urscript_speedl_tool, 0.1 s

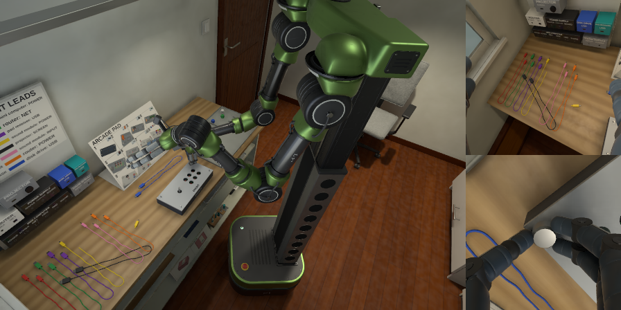R -159 1120 1031, 0 100 -1, 50 -1 -86, 16, tips 0 -17 145, 12 15 146, -12 15 145. L -254 662 635, -85 53 -9, 12 34 93, 126, tips 0 75 145, 12 -75 147, -12 -74 146. Base. Camera 1184, 5 72 70, 100 -7 0

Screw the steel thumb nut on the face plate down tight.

speedl(in_tool([-0.006, 0.000, 0.001, 0.02, 0.03, 2.12]), a=5) # right
rq_move(254) # right
set_thumb([0.000, 0.000, 0.000]) # right
set_index([0.000, 0.000, 0.000]) # right
set_middle([0.000, 0.000, 0.000]) # right
speedl(in_tool([0.000, 0.000, 0.000, 0.00, 0.00, 0.00]), a=5) # left
rq_move(0) # left
set_thumb([0.000, 0.000, 0.000]) # left
set_index([0.000, 0.000, 0.000]) # left
set_middle([0.000, 0.000, 0.000]) # left
set_base([0.000, 0.000, 0.00])
